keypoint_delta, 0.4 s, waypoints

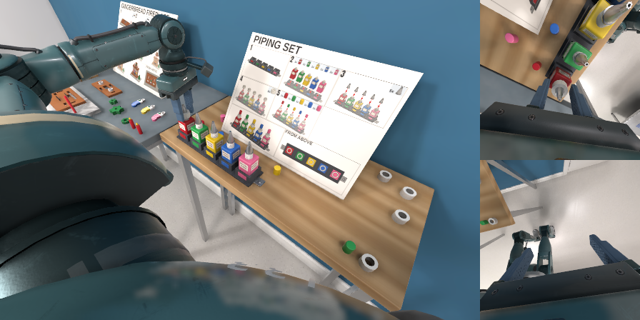R 415 191 -106, 0 100 0, 75 0 -67, 110. L -162 342 529, 0 100 0, -40 0 -91, 39. Base. Camera 433, 0 72 70, 100 0 0

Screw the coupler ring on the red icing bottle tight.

R500500500 L500500502553500502448500497 B500500500
